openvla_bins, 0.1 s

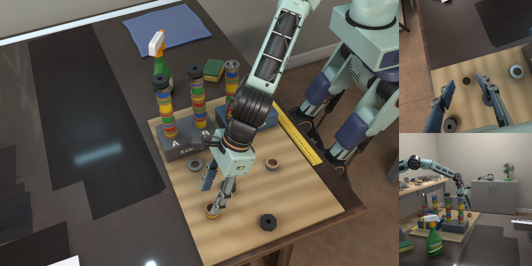R 31 154 862, -26 74 62, -34 -67 66, 59. Camera 834, -8 -67 -74

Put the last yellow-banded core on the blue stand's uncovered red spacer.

129 135 136 128 128 128 110
